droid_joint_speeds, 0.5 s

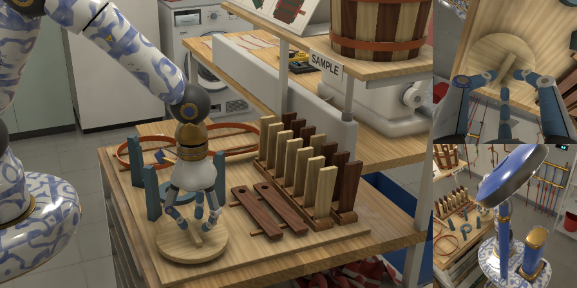R joints 36 25 11 112 -6 44 -21, 435 -194 962, 0 0 -100, 100 -1 0, 33, tips 0 -25 146, 21 13 146, -21 13 146. Torso joints 573. Base. Camera 171 -1031 1565, 31 84 -44, 93 -36 -2

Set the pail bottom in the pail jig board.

[-0.02, 0.08, -0.02, 0.02, -0.02, -0.09, 0.02, 0.76, 0.000, 0.002, 0.000, 0.000, 0.000, 0.000, 0.000, 0.000, 0.000, 0.000, 0.000, 0.000, 0.000]
